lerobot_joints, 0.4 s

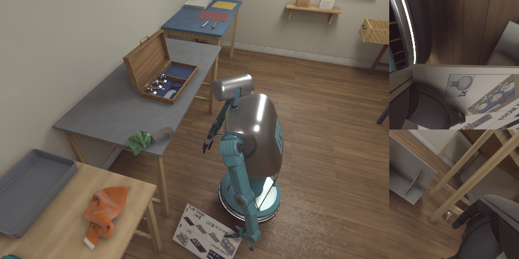R joints 57 58 -94 102 6 4 28, 399 -161 378, 9 24 -97, 33 91 26, 40, tips 15 9 125, 15 84 125, 7 44 74. L joints -4 19 -20 14 3 68 -89, 103 395 240, 79 36 -50, -9 87 49, 0, tips 13 -40 124, 21 -49 125, 5 -54 125. Torso joints 12. Base. Camera 122 1071 1824, 21 -69 -69, -95 -31 1
{"right_j1.pos": 56.9, "right_j2.pos": 57.7, "right_j3.pos": -94.5, "right_j4.pos": 101.7, "right_j5.pos": 6.2, "right_j6.pos": 3.8, "right_j7.pos": 27.5, "right_grip.pos": 41, "right_thumb_x.pos": 14.7, "right_thumb_y.pos": 9.2, "right_thumb_z.pos": 124.7, "right_index_x.pos": 15.0, "right_index_y.pos": 84.0, "right_index_z.pos": 125.4, "right_middle_x.pos": 6.5, "right_middle_y.pos": 43.8, "right_middle_z.pos": 73.8, "left_j1.pos": -3.8, "left_j2.pos": 19.2, "left_j3.pos": -19.7, "left_j4.pos": 13.7, "left_j5.pos": 2.5, "left_j6.pos": 68.1, "left_j7.pos": -88.7, "left_grip.pos": 0, "left_thumb_x.pos": 13.4, "left_thumb_y.pos": -39.8, "left_thumb_z.pos": 123.9, "left_index_x.pos": 21.1, "left_index_y.pos": -49.5, "left_index_z.pos": 125.3, "left_middle_x.pos": 4.9, "left_middle_y.pos": -54.3, "left_middle_z.pos": 125.0, "t1.pos": 12.1, "forward.pos": 0.0, "left.pos": 0.0, "turn_left.pos": 0.0}

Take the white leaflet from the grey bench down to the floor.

{"right_j1.pos": 56.9, "right_j2.pos": 57.7, "right_j3.pos": -94.5, "right_j4.pos": 101.7, "right_j5.pos": 6.2, "right_j6.pos": 3.8, "right_j7.pos": 27.5, "right_grip.pos": 41, "right_thumb_x.pos": 14.8, "right_thumb_y.pos": 9.0, "right_thumb_z.pos": 124.7, "right_index_x.pos": 15.1, "right_index_y.pos": 84.1, "right_index_z.pos": 125.4, "right_middle_x.pos": 6.6, "right_middle_y.pos": 43.8, "right_middle_z.pos": 73.5, "left_j1.pos": -4.4, "left_j2.pos": 19.5, "left_j3.pos": -19.4, "left_j4.pos": 15.7, "left_j5.pos": 2.7, "left_j6.pos": 67.2, "left_j7.pos": -89.1, "left_grip.pos": 0, "left_thumb_x.pos": 21.1, "left_thumb_y.pos": -78.7, "left_thumb_z.pos": 101.4, "left_index_x.pos": 18.2, "left_index_y.pos": -22.7, "left_index_z.pos": 109.8, "left_middle_x.pos": 4.7, "left_middle_y.pos": -40.1, "left_middle_z.pos": 116.9, "t1.pos": 12.1, "forward.pos": -0.1, "left.pos": 0.0, "turn_left.pos": 0.0}
